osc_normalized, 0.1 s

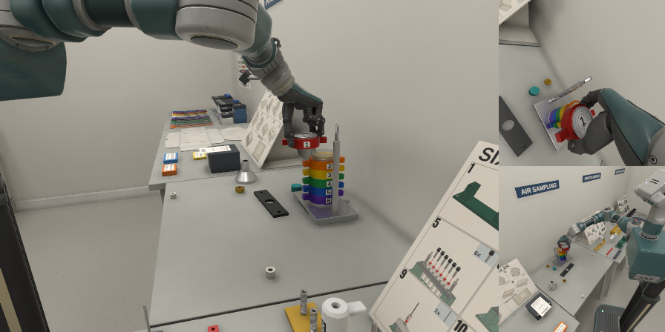R 563 -281 196, -1 -18 -98, 100 -2 0, 68, tips 14 5 125, 24 87 126, 6 88 125, -11 43 56, -22 42 51. Base. Camera -11 -833 388, 56 77 -31, 80 -60 -5

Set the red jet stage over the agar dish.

[0.076, -0.035, 0.000, 0.000, 0.001, 0.072, -0.11, 0.000, 0.000, 0.000, 0.000, 0.000, 0.000, 0.000, 0.000, 0.000, 0.000, 0.000, 0.000, 0.000, 0.000, 0.000, 0.000, 0.000, 0.000]
